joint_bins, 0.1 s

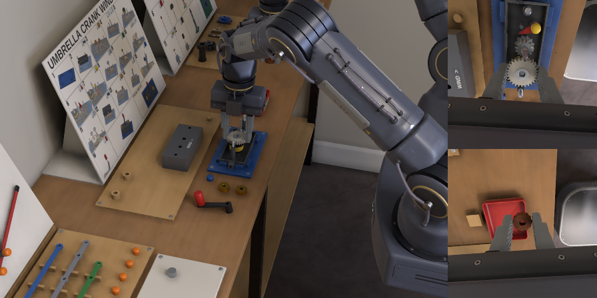R joints 18 32 5 89 -27 56 -91, 494 -353 110, 0 0 -100, -100 -3 0, 26. L joints -25 63 12 74 -33 59 -35, 499 -81 60, 0 0 -100, -100 -3 0, 40. Torso joints 464. Base. Camera 147 1218 1010, 23 -77 -59, -96 -29 1

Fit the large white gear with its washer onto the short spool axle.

128 128 128 128 128 128 128 39 128 128 128 128 128 128 128 72 128 128 128 128
